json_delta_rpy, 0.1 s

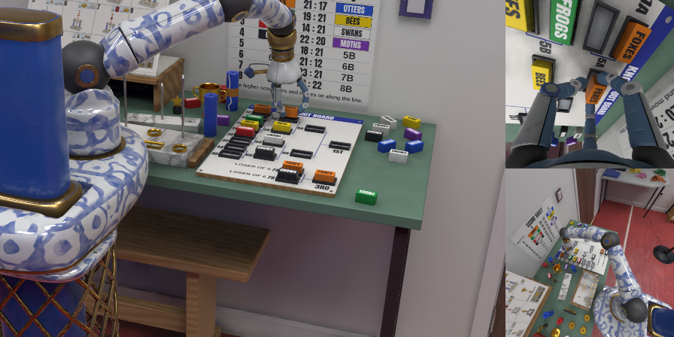R 594 -309 48, 13 -7 -99, 97 -20 14, 35, tips 0 -14 147, 21 10 150, -34 21 147. Base. Camera -1264 -698 764, 88 22 -43, 26 -96 4

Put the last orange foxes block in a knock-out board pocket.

{"arm": {"position": {"x": 0.1, "y": 0.2, "z": -1.9}, "rotation": {"roll": 0.4, "pitch": -0.5, "yaw": 0.0}, "grip": 0.14}}
